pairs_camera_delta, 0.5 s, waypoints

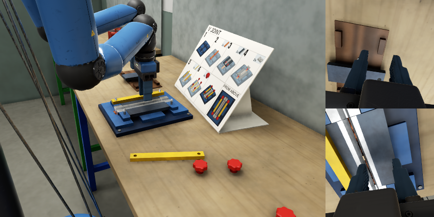R -59 -48 895, -1 89 46, 35 43 -83, 40. L -106 -184 1112, -1 89 45, -90 20 -40, 37. Base. Camera 1303, 1 -89 -45

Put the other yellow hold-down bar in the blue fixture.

R: position x=+78 y=+103 z=-160 rotation rx=-0.5 ry=+12.6 rz=+6.3 | L: position x=+0 y=+0 z=+0 rotation rx=+0.1 ry=+0.0 rz=+0.0 | base forward=+0 left=+0 turn_left=+0.0
